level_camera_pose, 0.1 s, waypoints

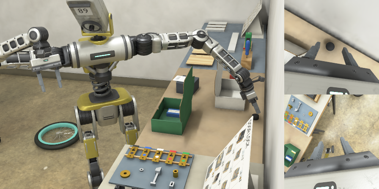R -393 569 1219, 15 94 -31, -90 0 -44, 55. L 541 918 1572, 41 91 -1, -3 0 -100, 73. Base. Camera 989, -3 46 89, 100 6 0
R402642555515594469410500456055 L635730643541591499497500400073 B500500500

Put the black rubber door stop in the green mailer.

R402642555515594470410500456055 L635742643541591498496500400073 B500499500
